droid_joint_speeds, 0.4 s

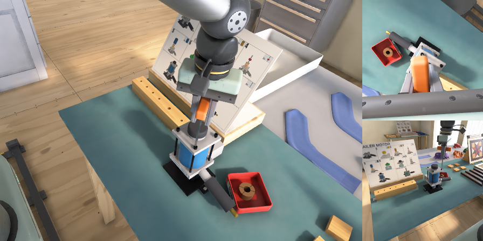R joints 3 17 -9 105 3 59 130, 502 -88 1099, 0 0 -100, -60 80 0, 19. Torso joints 574. Camera 200 -342 1474, 49 51 -71, 78 -62 9

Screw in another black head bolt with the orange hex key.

[0.27, -0.01, 0.31, 0.02, -0.10, -0.02, -2.11, 1.00, 0.000]
